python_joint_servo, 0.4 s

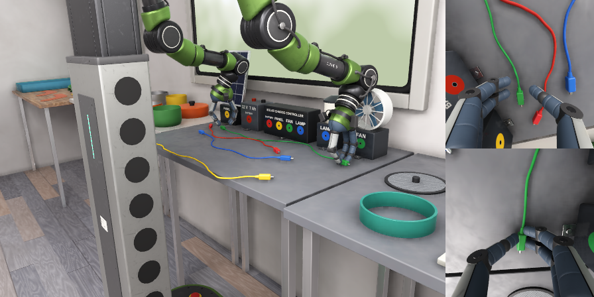R joints 8 12 59 -6 -110 -9, 435 -282 17, 0 0 -100, 100 1 0, 5, tips 0 -9 143, 12 14 146, -12 14 146. L joints 5 7 71 -21 -108 -34, 439 290 42, 6 -1 -100, -88 48 -5, 30, tips 0 24 145, 12 -23 147, -12 -23 147. Torso joints 824. Base. Camera -437 -927 371, 55 78 -28, 81 -59 -5
right.servo_j([0.140, 0.213, 1.027, -0.104, -1.927, -0.149])
right.gripper.move(0.005)
right.move_thumb(0.000, -0.009, 0.143)
right.move_index(0.012, 0.014, 0.146)
right.move_middle(-0.012, 0.014, 0.146)
left.servo_j([0.091, 0.119, 1.239, -0.374, -1.886, -0.601])
left.gripper.move(0.030)
left.move_thumb(0.000, 0.024, 0.145)
left.move_index(0.012, -0.023, 0.147)
left.move_middle(-0.012, -0.023, 0.147)
torso.move(0.824)
base.move(0.000, 0.000, 0.000)

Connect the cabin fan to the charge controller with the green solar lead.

right.servo_j([0.140, 0.214, 1.022, -0.104, -1.925, -0.149])
right.gripper.move(0.000)
right.move_thumb(0.000, 0.019, 0.127)
right.move_index(0.012, -0.010, 0.135)
right.move_middle(-0.012, -0.010, 0.135)
left.servo_j([0.156, 0.170, 1.163, -0.297, -1.958, -0.466])
left.gripper.move(0.032)
left.move_thumb(0.000, 0.025, 0.146)
left.move_index(0.012, -0.024, 0.147)
left.move_middle(-0.012, -0.024, 0.147)
